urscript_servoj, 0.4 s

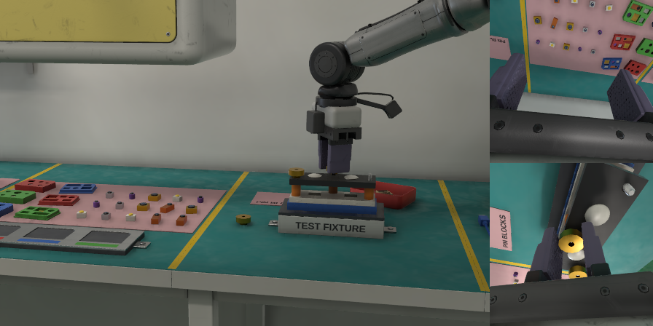R joints 80 47 -109 105 76 -66 -56, 477 -244 111, 0 0 -100, -89 -46 0, 26. L joints 82 34 -82 116 85 -96 80, 448 107 295, 0 0 -100, 0 100 0, 94. Torso joints 400. Base. Camera -658 -294 369, 96 18 -22, 18 -98 0
servoj([1.4001, 0.8270, -1.9077, 1.8300, 1.3251, -1.1584, -0.9797]) # right
rq_move(186) # right
servoj([1.4233, 0.6017, -1.4236, 2.0189, 1.4889, -1.6801, 1.4043]) # left
rq_move(0) # left
set_torso([0.400])
set_base([0.000, 0.000, 0.0000])

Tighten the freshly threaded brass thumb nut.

servoj([1.3320, 0.8393, -1.8175, 1.8214, 1.3036, -1.2080, -0.0583]) # right
rq_move(213) # right
servoj([1.4210, 0.6003, -1.4253, 2.0176, 1.4852, -1.6779, 1.4041]) # left
set_torso([0.402])
set_base([0.000, 0.000, -0.0001])
